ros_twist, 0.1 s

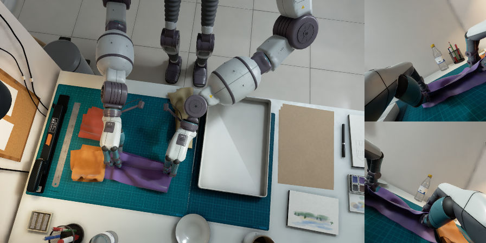R 809 -174 34, 63 10 -77, 77 -5 63, 0, tips 23 48 154, 30 65 156, 6 60 154. L 810 21 33, 57 -17 -80, -81 5 -59, 0, tips 20 -48 154, 30 -63 155, 6 -62 154. Base. Camera 924 78 1038, -29 -3 -96, -14 99 1

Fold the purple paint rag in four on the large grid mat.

right_twist: {linear: {x: 0.008, y: 0.005, z: -0.003}, angular: {x: 0.00, y: 0.00, z: 0.00}}
right_gripper: {position: 0.000}
right_thumb: {thumb_x: 0.000, thumb_y: 0.000, thumb_z: 0.000}
right_index: {index_x: 0.000, index_y: 0.000, index_z: 0.000}
right_middle: {middle_x: 0.000, middle_y: 0.000, middle_z: 0.000}
left_twist: {linear: {x: 0.009, y: 0.006, z: 0.000}, angular: {x: 0.00, y: 0.00, z: 0.00}}
left_gripper: {position: 0.000}
left_thumb: {thumb_x: 0.000, thumb_y: 0.000, thumb_z: 0.000}
left_index: {index_x: 0.000, index_y: 0.000, index_z: 0.000}
left_middle: {middle_x: 0.000, middle_y: 0.000, middle_z: 0.000}
cmd_vel: {linear: {x: 0.000, y: 0.000}, angular: {z: 0.00}}
